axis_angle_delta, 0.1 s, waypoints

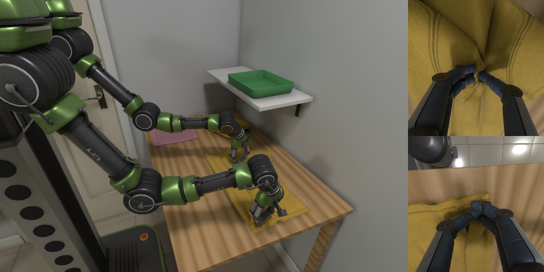R 595 -346 808, -21 1 -98, -98 -3 21, 0, tips 0 1 142, 12 -1 145, -12 -1 145. L 688 -14 801, 0 0 -100, 100 -1 0, 4, tips 0 13 146, 12 -9 147, -12 -8 147. Base. Camera 269 -746 1457, 27 81 -52, 94 -33 -3

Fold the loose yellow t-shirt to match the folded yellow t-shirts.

right position: 0.0 0.0 0.0; rotation: -0.36 -0.92 0.16 0.3; thumb: 0.0 3.0 -2.5; index: 0.0 -2.6 -1.8; middle: 0.0 -2.6 -1.8
left position: -0.1 0.0 -0.1; rotation: -0.57 -0.82 0.01 0.6; gripper: 0.0; thumb: 0.0 -0.5 0.0; index: 0.0 0.5 0.0; middle: 0.0 0.6 0.0
